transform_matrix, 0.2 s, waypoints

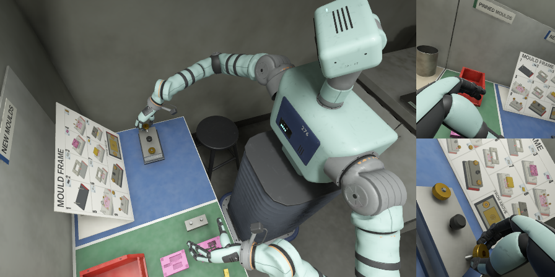R 521 -375 884, 8 -14 -99, 96 28 4, 20, tips 13 24 104, 20 55 105, 6 58 105. L 439 165 1028, 21 -87 -44, -94 -30 15, 81, tips 13 10 103, 18 -89 104, 3 -89 105. Base. Camera 512 307 1682, -23 -54 -81, -94 34 4
right matrix: -0.271 0.959 0.083 0.521 0.949 0.281 -0.141 -0.375 -0.159 0.040 -0.987 0.884; gripper: 0.020; thumb: 0.013 0.024 0.104; index: 0.020 0.055 0.105; middle: 0.006 0.058 0.105
left matrix: 0.266 -0.942 0.206 0.439 -0.386 -0.300 -0.872 0.165 0.883 0.153 -0.444 1.028; gripper: 0.081; thumb: 0.013 0.010 0.103; index: 0.018 -0.089 0.104; middle: 0.003 -0.089 0.105
base: 0.000 0.000 0.000

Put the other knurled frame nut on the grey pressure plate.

right matrix: -0.271 0.959 0.084 0.520 0.949 0.281 -0.140 -0.375 -0.158 0.041 -0.987 0.881; gripper: 0.005; thumb: 0.014 0.039 0.100; index: 0.019 0.049 0.104; middle: 0.005 0.051 0.102
left matrix: 0.267 -0.942 0.206 0.438 -0.385 -0.300 -0.873 0.164 0.884 0.153 -0.443 1.029
